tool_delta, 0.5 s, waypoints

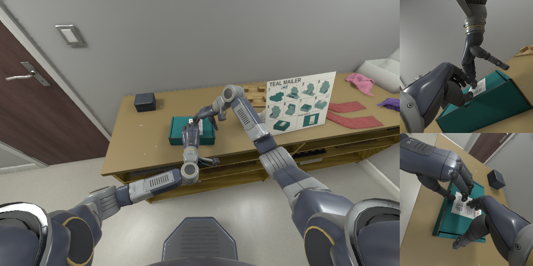R 30 526 471, 5 100 1, -97 5 25, 96, tips 15 -12 123, 21 105 125, 4 106 126, -13 106 121, -28 105 102. L -24 514 431, 0 60 80, 1 80 -60, 19, tips 14 -28 124, 21 -62 125, 4 -62 125, -13 -63 122, -28 -65 109. Base. Head -1 51. Camera 1414, 0 78 63, 100 0 0

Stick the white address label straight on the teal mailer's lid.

R498499518506502500500t500500500i500501499m498502500r500500500l500500500 L499513486500500500497t501496501i500500500m500500499r500501500l500500500 B500500500
